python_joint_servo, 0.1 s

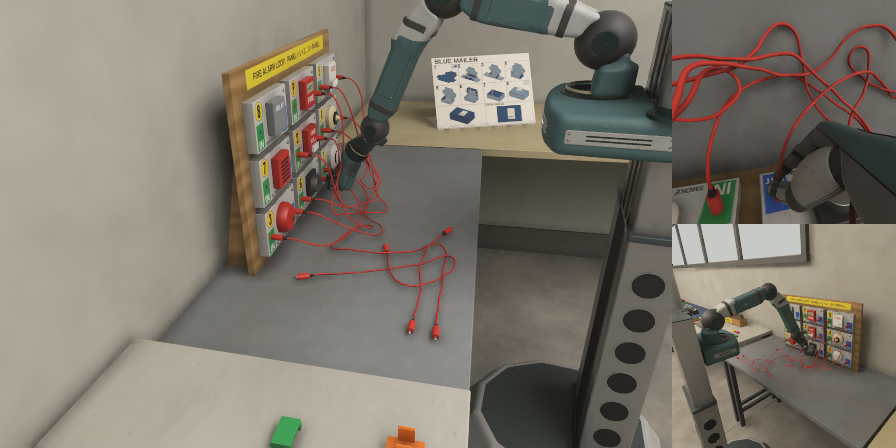R joints 3 68 89 -15 -140, 710 -63 880, 83 -43 -35, -9 52 -85, 0, tips 16 38 123, 17 54 124, 7 44 68. Torso joints 796. Base. Camera 155 1236 1442, 34 -83 -45, -93 -36 -4
arm.servo_j([0.046, 1.193, 1.559, -0.264, -2.441])
arm.gripper.move(0.000)
arm.move_thumb(0.016, 0.038, 0.123)
arm.move_index(0.017, 0.054, 0.124)
arm.move_middle(0.007, 0.044, 0.068)
torso.move(0.796)
base.move(0.000, 0.000, 0.000)

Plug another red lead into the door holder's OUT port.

arm.servo_j([0.044, 1.204, 1.515, -0.238, -2.441])
arm.move_thumb(0.017, 0.051, 0.119)
arm.move_index(0.019, 0.041, 0.119)
arm.move_middle(0.007, 0.044, 0.066)
